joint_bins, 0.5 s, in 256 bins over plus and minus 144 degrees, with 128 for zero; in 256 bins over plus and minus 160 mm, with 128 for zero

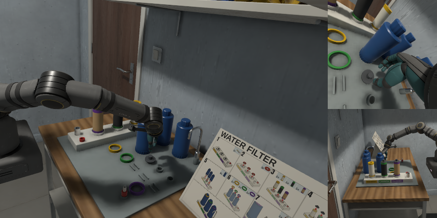R joints 58 64 47 68 -7 47 -73, 568 -191 95, 1 1 -100, 76 65 1, 31, tips 12 18 104, 20 61 105, 6 61 105. Torso joints 573. Base. Camera 66 -805 608, 61 69 -39, 78 -62 12

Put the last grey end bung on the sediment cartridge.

127 130 127 127 128 127 128 97 128 128 128 128 128 128 128 128 128 128 128 128 128
